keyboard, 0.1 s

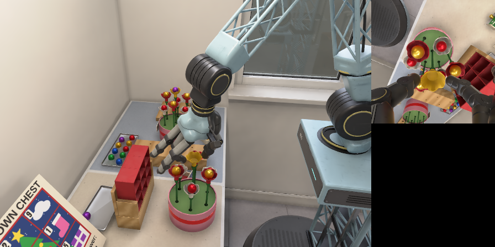R 29 524 631, -9 98 15, -94 -3 -34, 48, tips 0 -36 176, 30 111 167, 0 35 178, -30 117 164. Base. Camera 786, 0 54 84, 100 0 0

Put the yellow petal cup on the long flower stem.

> z2 thumb 0 -2 0
